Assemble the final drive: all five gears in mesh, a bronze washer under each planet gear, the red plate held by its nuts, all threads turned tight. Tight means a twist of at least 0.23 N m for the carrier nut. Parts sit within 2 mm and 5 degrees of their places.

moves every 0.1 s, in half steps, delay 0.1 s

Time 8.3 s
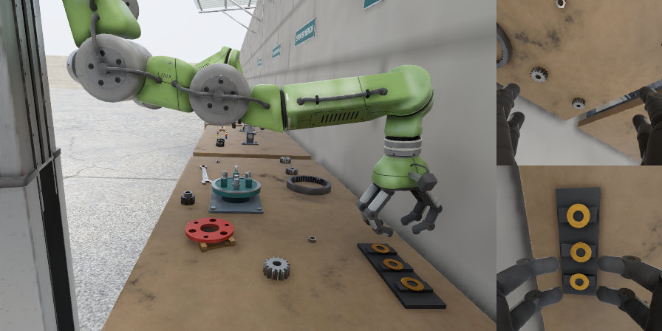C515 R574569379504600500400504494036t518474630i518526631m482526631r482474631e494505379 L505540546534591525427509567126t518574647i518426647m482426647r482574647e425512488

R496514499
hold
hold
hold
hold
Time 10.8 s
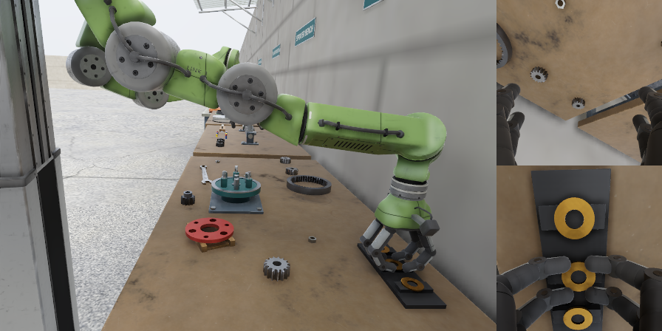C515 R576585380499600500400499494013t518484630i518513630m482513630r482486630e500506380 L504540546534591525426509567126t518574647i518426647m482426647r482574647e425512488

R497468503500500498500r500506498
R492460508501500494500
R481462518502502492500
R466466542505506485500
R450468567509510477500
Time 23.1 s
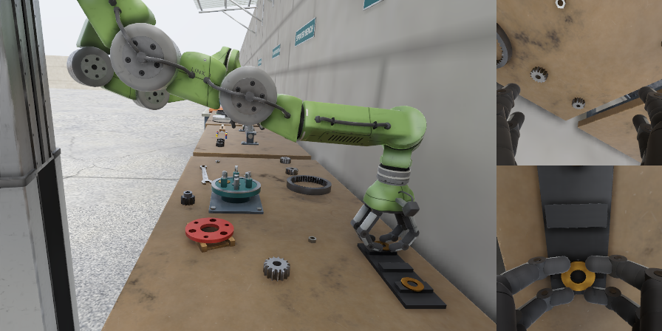C515 R575581395501600500400501494014t519484630i518514630m482512630r482486630e498507387 L504540546534591525426509567126t518574647i518426647m482426647r482574647e425512488

R469468530505494487500
R453470547507492477500
R432470565509488469500
R422468575510486465500
R416468581511484468500
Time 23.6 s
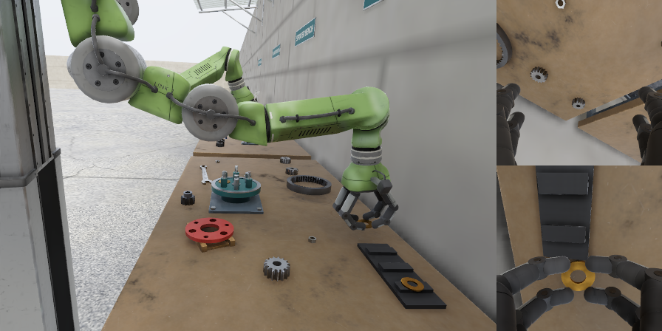C515 R564573407520598506403520487014t519484630i518514630m482512630r482486630e473519388 L504540546534591525426509567126t518574647i518426647m482426647r482574647e425512488

R416470583511482472500
R417474584509482479500
R419476584507484487500
R421478587505484495500
R419480586504482501500
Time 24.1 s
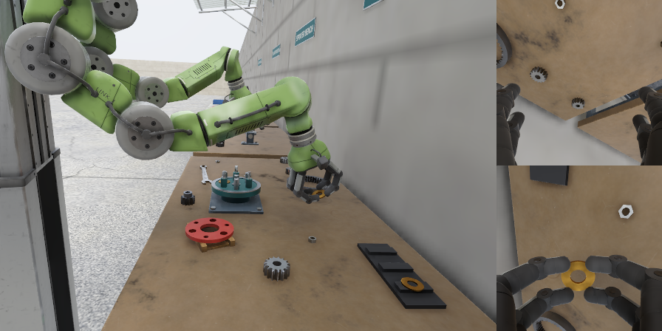C515 R541564431537591518412541474014t519484630i518514630m482512630r482486630e451525387 L504540546534591525426509567126t518574647i518426647m482426647r482574647e426512488

R419480586498482508500
R419484586495482513500
R420484589490482518500
R420486589485482523500
R426488584480484526500
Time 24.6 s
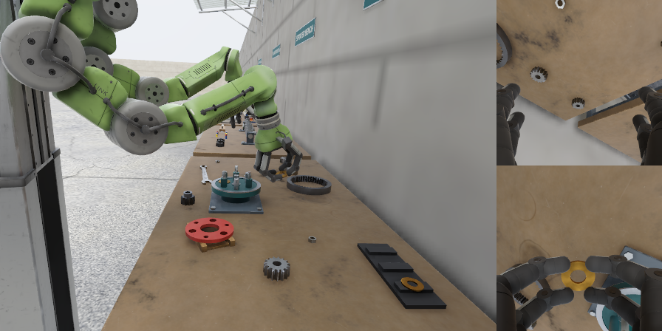C515 R522561452525595517414530460014t519484630i518514630m482512630r482486630e452521393 L504540546534591525426509567126t518574647i518426647m482426647r482574647e426512488

R431490577479486528500
R442492565482488525500
R453492553485490521500
R465494537488492516500
R474494523493494511500
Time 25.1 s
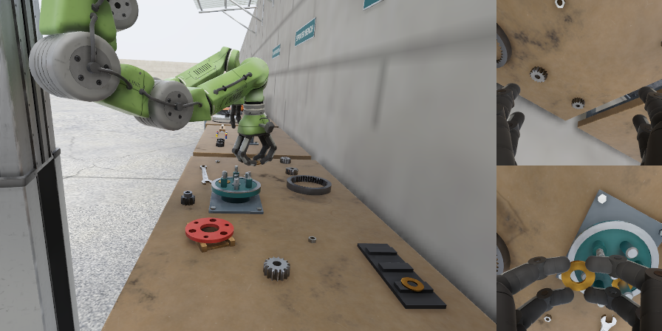C515 R507559469503600502415504447014t519484630i518514630m482512630r482486630e459512409 L504540547534591525426509567126t518574647i518426647m482426647r482574647e426512488

R486498509
R496498501
R498498498
hold
hold
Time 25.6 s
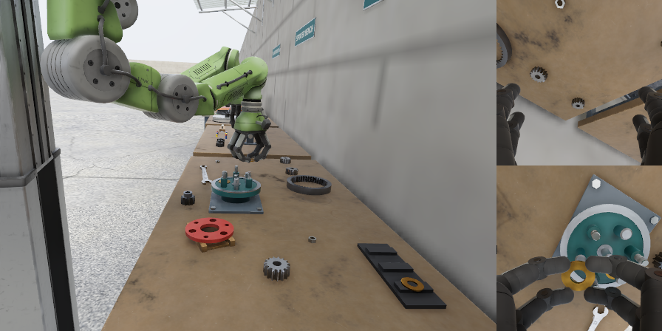C515 R504558472500600500416500445014t519484630i518514630m482512630r482486630e460511410 L504540547534591525426509567126t518574647i518426647m482426647r482574647e426512488

hold
hold
R499500496
hold
R499498496
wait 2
R498514498
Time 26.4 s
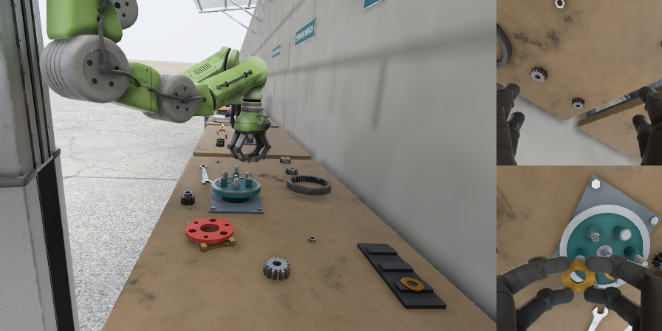C515 R504558471500600500416500445014t519484630i518514630m482512630r482486630e460511410 L504540547534591525426509567126t518574647i518426647m482426647r482574647e426512488

R497528497
R497536497
R496534499
R496528499
R497524497i500495497
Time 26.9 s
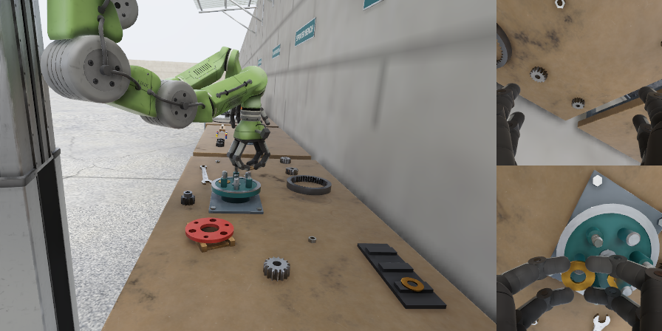C515 R504567472500600500416500445014t519484630i518514630m482512630r482486630e459515409 L504540547534591525426509567126t518574647i518426647m482426647r482574647e426512488

R497522497
R498520498
R498526498
R500522500
R498518498
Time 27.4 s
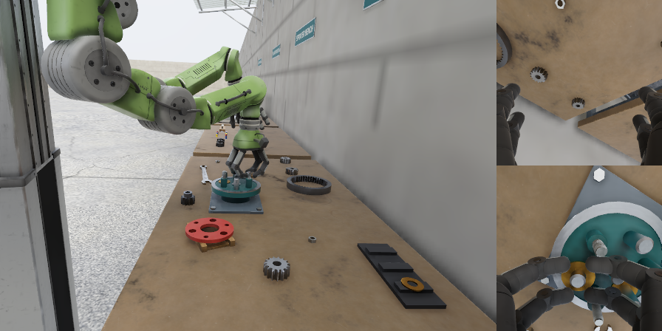C515 R504572471500600500416500445014t519484630i518514630m482512630r482486630e459517409 L504540547534591525426509567126t518574647i518426647m482426647r482574647e426512488

R498516498
R498510498
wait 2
Rt500501500i500496498m500498499r500503498 Lt500497500i500503500m500503500r500497500
Ri500499500m500499500r500501500 Lt500492500i500509500m500509500r500491500
Rt500499500i500501500m500501500r500499500 Lt500488500i500512500m500512500r500488500
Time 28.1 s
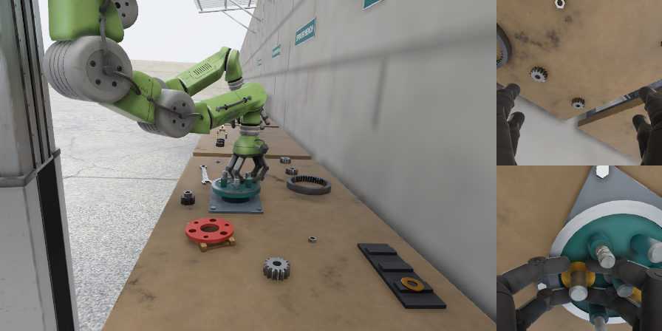C515 R504575471500600500416500445014t519484630i518514630m482512630r482486630e458518409 L504540547534591525426509567126t518572647i518428647m482428647r482572647e426512488

Rt500498500m500502500 Lt500489500i500511500m500511500r500489500
Rt500497500i500502500m500503500r500497500 Lt500492500i500511500m500511500r500489500
Rt500497500i500503500m500503500r500497500 Lt500494500i500511500m500511500r500489500
Rt500496500i500505500m500507500r500494500 Lt500495500i500511500m500511500r500489500
Rt500498500m500508500 Lt500494500i500511500m500511500r500489500
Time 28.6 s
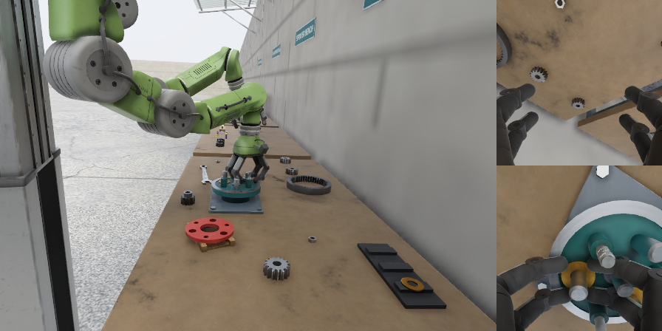C515 R504575471500600500416500445020t519481630i518517630m482515630r482483630e458518409 L504540547534591525426509567094t518557647i518446647m482446647r482554647e426512488

Rm500508500 Lt500493500i500511500m500511500r500489500
Ri500502501m500506501 Lt500492500i500511500m500511500r500489500
Lt500492500i500511500m500512500r500489500
Rm500501501 Lt500491500i500505500m500505500r500495500
Rm500498500 Lt500491500i500505500m500505500r500495500
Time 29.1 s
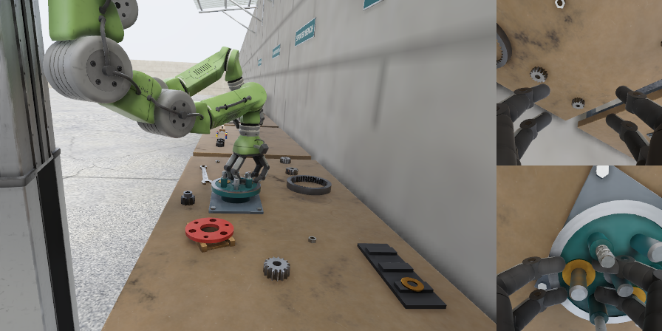C515 R504575471500600500416500445026t519479630i518521631m482524631r482479630e458518409 L504540547534591525426509567065t518544647i518463647m482463647r482537647e426512488

Rm500497500 Lt500491500
Lt500497500i500508499m500508499r500492499
Lt500485497i500525494m500525494r500475494
R498496498 Lt500498500i500502500m500501500r500498500
R498480498m500499500 Lt500499500i500493501m500493501r500507501
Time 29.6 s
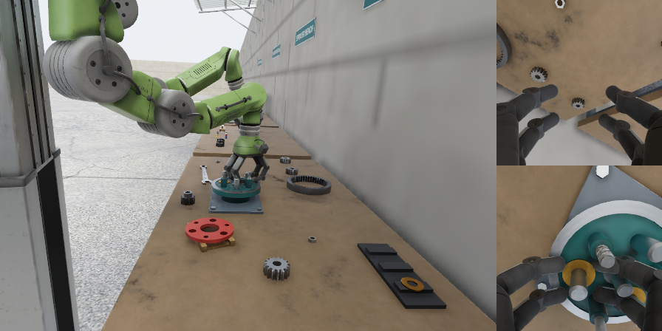C515 R504575471500600500416500445026t519479630i518521631m482522631r482479630e458518409 L504540547534591525426509567036t518531646i518478644m482478644r482522644e426512488

R498458498m500499500
R501438496
R504430491500502498500t500497501i500503500m500502500r500497501 Lt500501500
R517440471504504493500t500495500i500505500m500505500r500495500
R530456447509506486500t500495500
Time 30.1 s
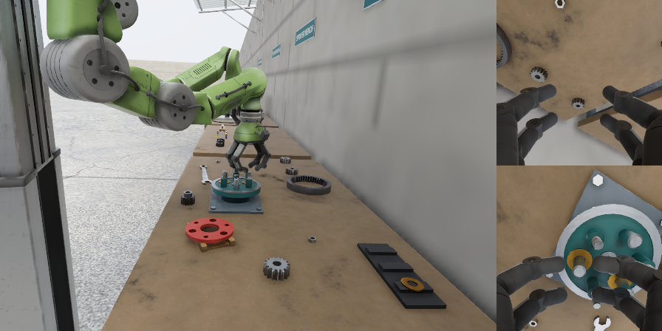C515 R505562470502600501416502446028t519478631i518522631m482522631r482478631e458514407 L504540547534591525426509567051t518534646i518466647m482466647r482534647e426512488

R547478420513510480500r500497500
R559490403516512475500
R565498396518514475500
R564500398515514477500
R566502400511514478500
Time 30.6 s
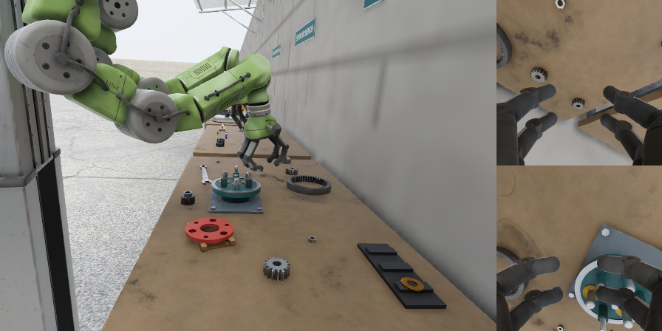C515 R519558448521597514413525457036t519474630i518526631m482526631r482474631e450521390 L504540546534591525427509567052t518534646i518466647m482466647r482534647e426512488

R566504400508514481500
R566506400505514485500
R565508402503514488500
R565512402498516491500
R568512400495516495500
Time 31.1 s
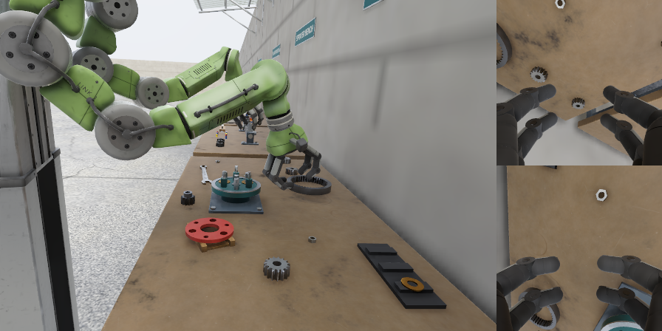C515 R537559422536592516413539470036t519474630i518526631m482526631r482474631e447525384 L504540547534591525427509567052t518534646i518466647m482466647r482534647e426512488

R568514400494516501500
R567516402492514506500
R567520404493514511500
R569522405495514515500
R569524405495514521500
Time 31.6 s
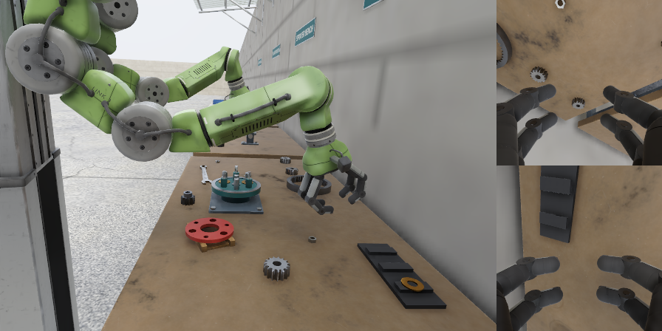C515 R555564396533594507408534480036t519474630i518526631m482526631r482474631e463522382 L504540546534591525427509567052t518534646i518466647m482466647r482534647e426512488

R567526404496514528500
R563526410496514528500
R560524417496512528500
R550520431497510524500
R539514445496508520500
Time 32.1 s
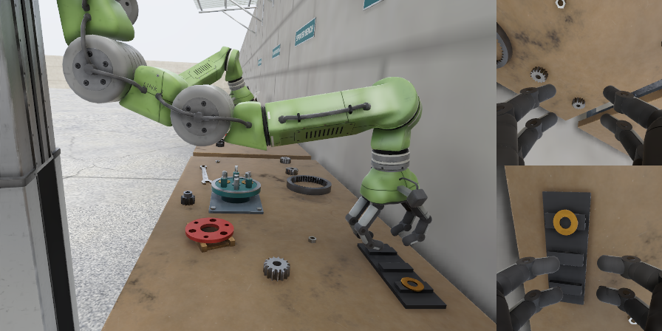C515 R572571372509600502401510490036t519474630i518526631m482526631r482474631e491510376 L504540546534591525427509567052t518534646i518466647m482466647r482534647e425512488

R525510461495506513500
R518504473496504507500
R507502487499502504500
R501498496
hold
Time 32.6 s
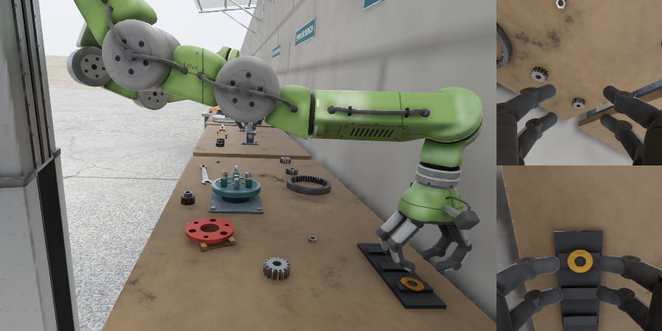C515 R577574364499600500400500494036t519474630i518526631m482526631r482474631e501503373 L504540546534591525427509567052t518534646i518466647m482466647r482534647e425512488

hold
hold
hold
R497498503
R497498505
hold
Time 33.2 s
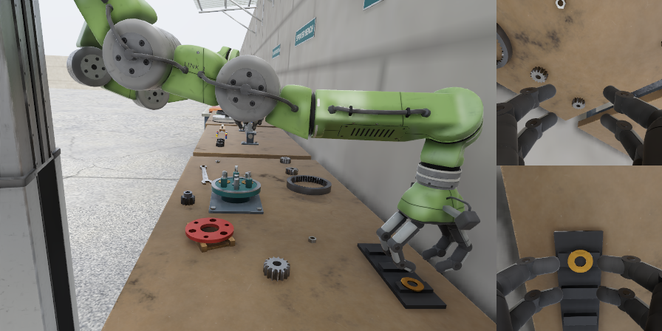C515 R578574364500600500400500494036t519474630i518526631m482526631r482474631e501504373 L504540546534591525426509567052t518534646i518466647m482466647r482534647e425512488

hold
hold
R496516499
R497532497
R497538497
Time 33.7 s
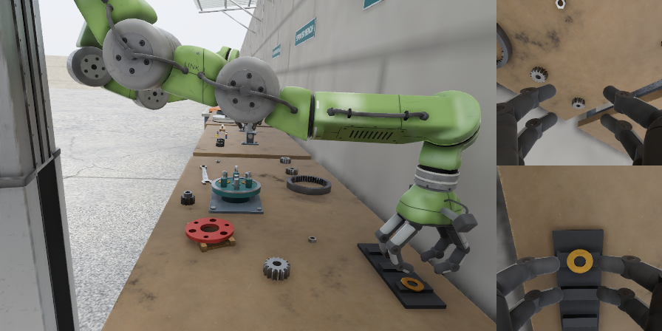C515 R577578365500600500400500494036t519474630i518526631m482526631r482474631e501505373 L504540546534591525426509567052t518534646i518466647m482466647r482534647e425512488

R497534497t500505500i500497500m500497500r500503500
R496530501t500507500i500495500m500495500r500505500
R496522501i500495500m500495500r500505500
R496512501i500495500m500495500r500505500
Ri500495500m500495500r500505500
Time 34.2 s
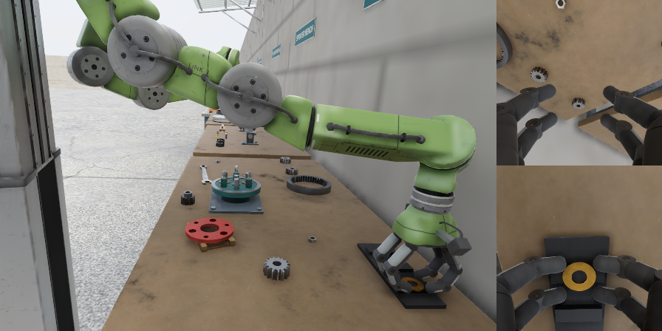C515 R577585364500600500400500494024t519481630i518521631m482521631r482479631e502506373 L504540546534591525426509567052t518534646i518466647m482466647r482534647e425512488

R498498500t500501500i500495500m500495500r500505500
Rt500502500i500495500m500495500r500505500
Rt500503500i500495500m500495500r500505500
Rt500504500i500495500m500495500r500505500
Rt500504500i500500499m500498500r500500499
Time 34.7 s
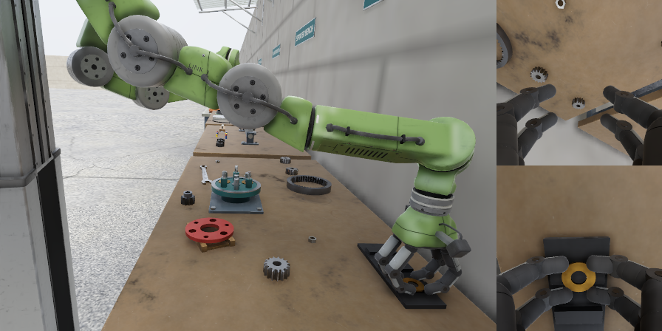C515 R577585364500600500400500494015t519484630i518514631m482514631r482485631e502506373 L504540546534591525426509567052t518534646i518466647m482466647r482534647e425512488

Rt500499500i500499499m500499499r500501499
Rt500500499i500495498m500496498r500504498
Rt500501499i500494498m500494497r500506498
Rt500502499
Rm500496498
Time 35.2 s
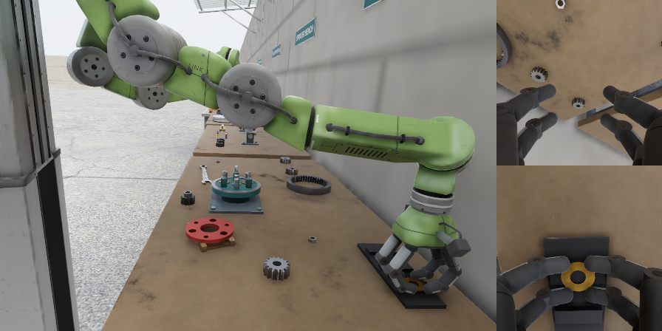C515 R577585364500600500400500494013t519484630i518513630m482513630r482486630e502506373 L504540546534591525426509567052t518534646i518466647m482466647r482534647e425512488

R498498500m500496498
R498484502
R495470503
R492462506499502496500
R486464515500506492500
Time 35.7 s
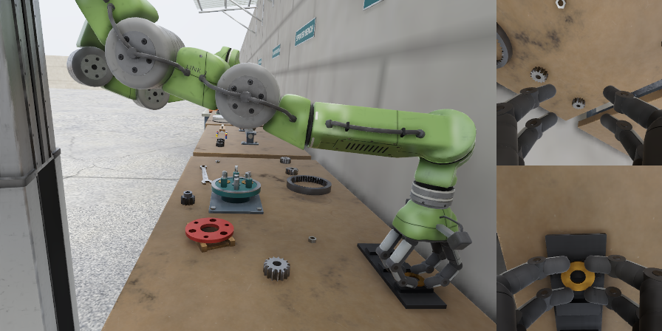C515 R577580365501600500400501494013t519484630i518513630m482513630r482486630e500507373 L504540546534591525426509567052t518534646i518466647m482466647r482534647e425512488

R474466535501512486500
R461466553503518478500
R445466572507526469500
R435466588512530464500
R429466595514532466500
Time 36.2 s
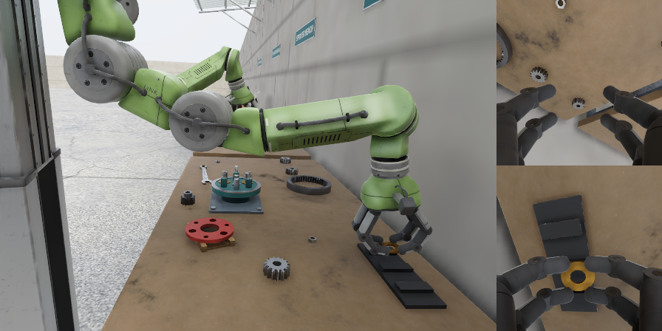C515 R567571380524597502404523514013t519484630i518513630m482513630r482486630e475521380 L504540546534591525426509567052t518534646i518466647m482466647r482534647e425512488

R431466595516532473500
R433468596520530482500
R435472596523530489500
R436474594523530497500
R435476596526528504500
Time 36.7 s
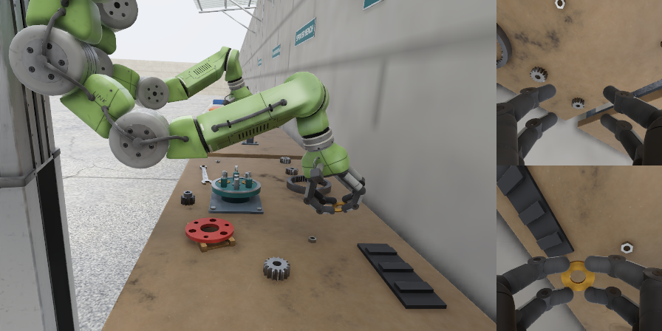C515 R550563405540591508417533544013t519484630i518513630m482513630r482486630e452527383 L504540546534591525426509567052t518534646i518466647m482466647r482534647e426512488

R435478596527528508500
R433478598526528510500
R433480598526528512500
R435482596526528512500
R438488591524526514500
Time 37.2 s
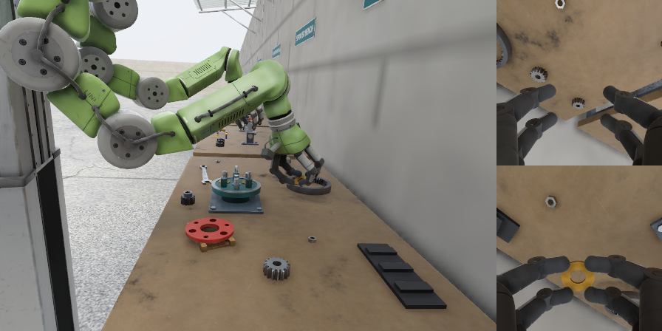C515 R533557431537591519430514570013t519484630i518513630m482513630r482486630e447528385 L504540546534591525426509567052t518534646i518466647m482466647r482534647e426512488

R442490583522524513500
R451490571518520510500
R460492559516516510500
R470494542513512507500
R479496528509508504500
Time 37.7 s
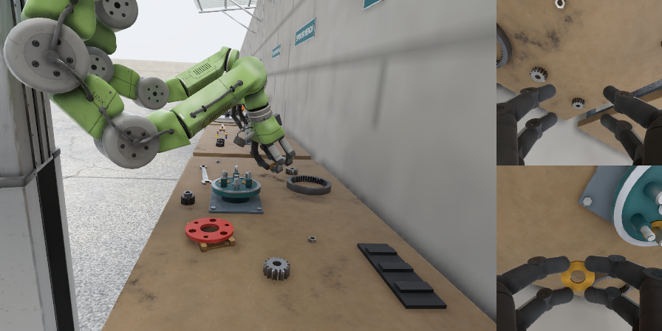C515 R520555449533591526444496583013t519484630i518513630m482513630r482486630e446529387 L504540547534591525426509567052t518534646i518466647m482466647r482534647e426512488

R489498514503504503500
hold
hold
hold
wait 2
R497500495
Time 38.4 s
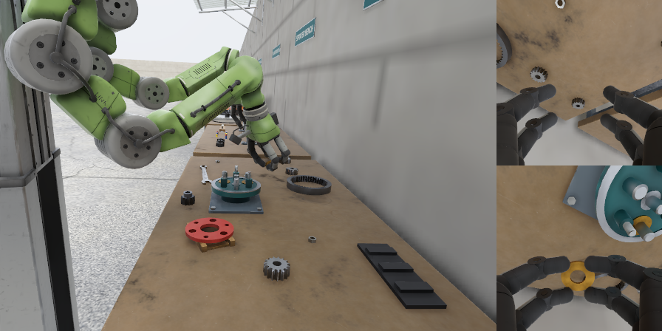C515 R520555451532591527444495583013t519484630i518513630m482513630r482486630e446529387 L504540547534591525426509567052t518534646i518466647m482466647r482534647e426512488

hold
hold
hold
R500498498 B500502497
B499509490
B498520479
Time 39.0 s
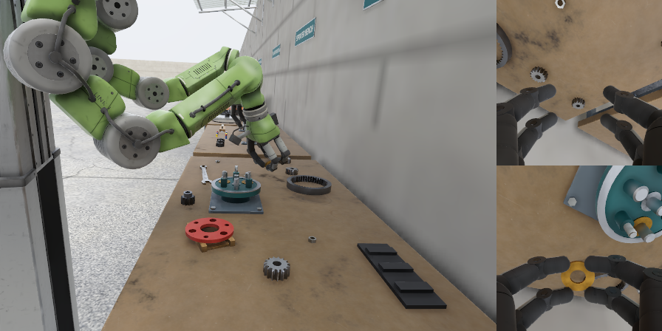C515 R520555450532591527445495584013t519484630i518513630m482513630r482486630e445529388 L505539546534591525427509568052t518534646i518466647m482466647r482534647e426512489

B497531467
B497540457
B497547449
B497553443
B496558438
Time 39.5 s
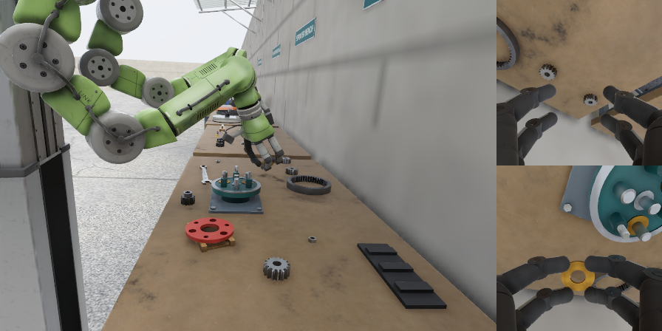C515 R515555451536591522458495590013t519484630i518513630m482513630r482486630e432529402 L515539548538590520437509577052t518534646i518466647m482466647r482534647e429512505

B496560435
R498500500 B497560435
B497558437
B497555440
B497549446
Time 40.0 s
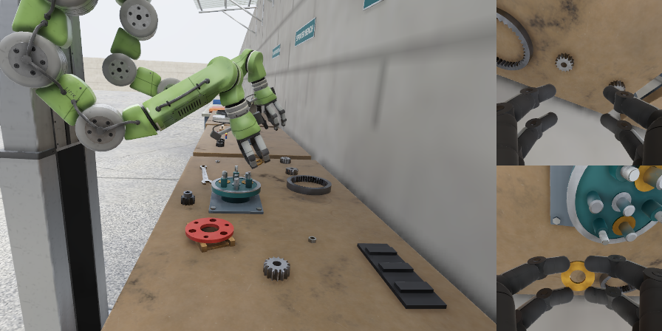C515 R510555454540591513480495598013t519484630i518513630m482513630r482486630e417529425 L532540549541591510457509590052t518534646i518466647m482466647r482534647e438512526

B497542454
B497533464
B498524474
B499513485
hold
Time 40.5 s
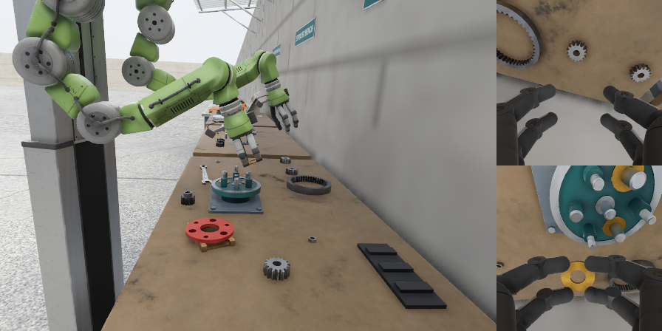C515 R507555456541591507494495600013t519484630i518513630m482513630r482486630e411529438 L542540547542591504470509595052t518534646i518466647m482466647r482534647e445512536

hold
hold
hold
hold
hold
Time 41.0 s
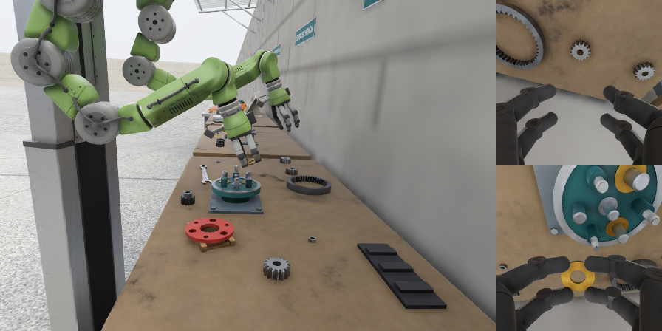C515 R507555455541591507494495600013t519484630i518513630m482513630r482486630e411529438 L542539546542591505471509595052t518534646i518466647m482466647r482534647e445512536

hold
hold
hold
R486502497496500516500
R474506498495500532500
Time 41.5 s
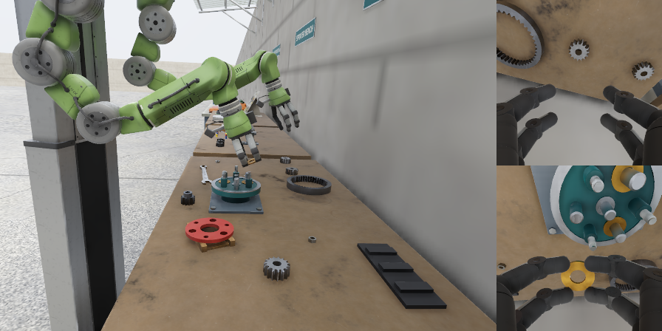C515 R506555456540591507494495600013t519484630i518513630m482513630r482486630e413528439 L542540546542591504471509595052t518534646i518466647m482466647r482534647e445512536

R465510500492498543500
R461510499491498547500
R467508501493500541500
R475504501495500530500
R486502499498500516500
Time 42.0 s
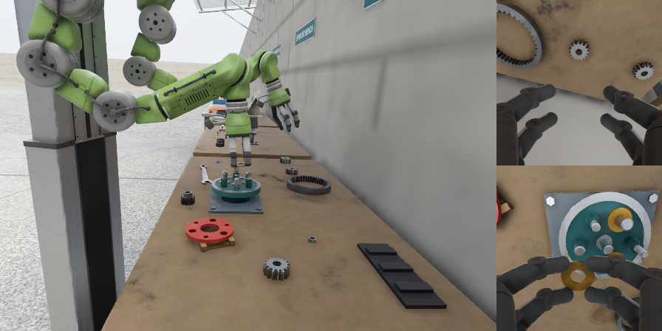C515 R497558455503600500494500600013t519484630i518513630m482513630r482486631e423519441 L542540547542591504471509595052t518534646i518466647m482466647r482534647e445512536

R492500498
hold
hold
R498514500
R500530500
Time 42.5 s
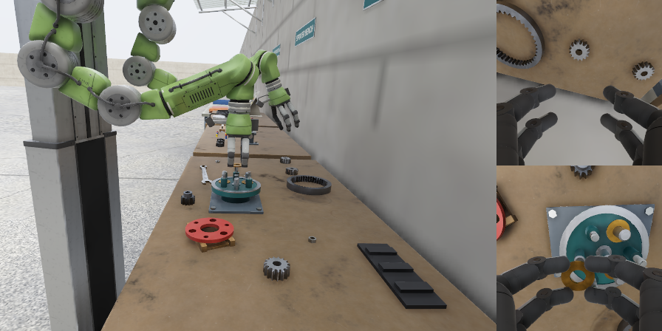C515 R496559455500600500494500600013t519484630i518513630m482513630r482486631e423519441 L542540546542591504471509595052t518534646i518466647m482466647r482534647e445512536

R500536500
R500534502
R500530502
R498524500
R498518500
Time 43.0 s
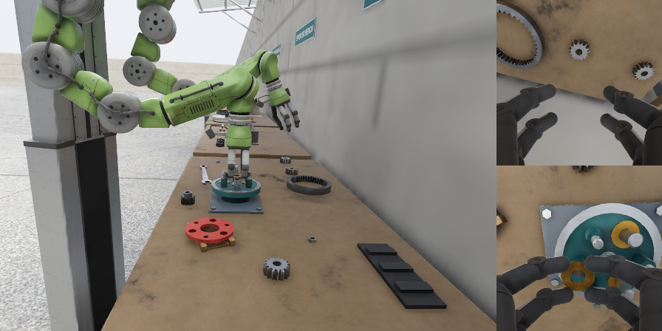C515 R497568456500600500494500600013t519484630i518513630m482513630r482486631e423523441 L542540546542591504471509595052t518534646i518466647m482466647r482534647e445512536

R498520500
R498524498
R498520498
R498520500
R498518500
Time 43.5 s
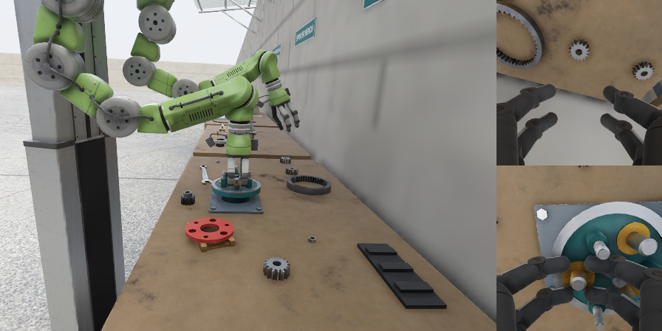C515 R496573456500600500495500600013t519484630i518513630m482513630r482486631e422526441 L542540546542591504471509595052t518534646i518466647m482466647r482534647e445512536

R498510500
hold
hold
hold
Ri500496498m500497498r500504498 L502516498497492505500
Rt500499500i500501499m500501499r500500499 L509536498491482514500
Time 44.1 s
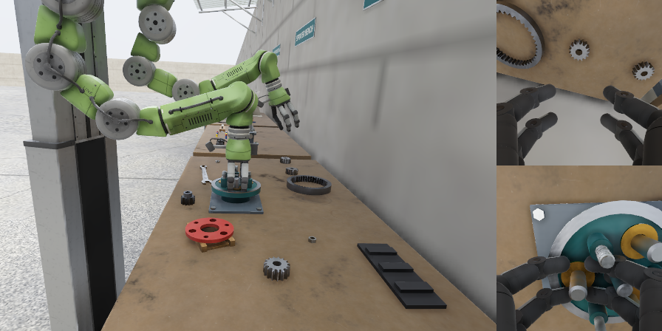C515 R496575456500600500494500600013t519484630i518513630m482513630r482486631e422527441 L542540546542591504470509595052t518534646i518466647m482466647r482534647e445512536

Rt500496500i500506500m500506500r500495500 L515558497487470522500
Rt500495500i500508500m500508500r500493500 L519574496485462529500
Ri500507501m500508501r500493501 L522582495485458531500
Rr500496500 L521582497487458532500
Ri500501500r500499500 L517572496492462527500
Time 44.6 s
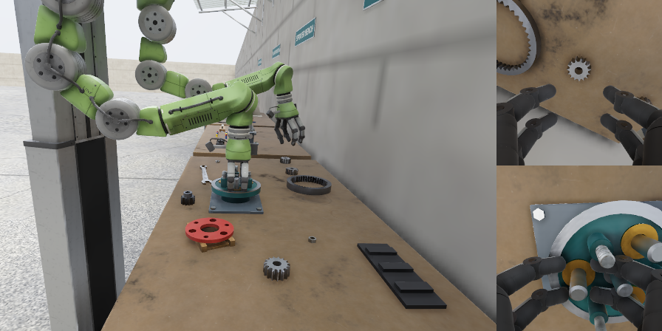C515 R496575456500600500494500600025t519479630i518521630m482520630r482479631e422527441 L547558546518598502440509580052t518534646i518466647m482466647r482534647e462511537

Rm500502500 L513558497495468523500
L507542497496476516500
R498496500 L505528497498484510500
R498480500 L500514498499492506500
R497458497
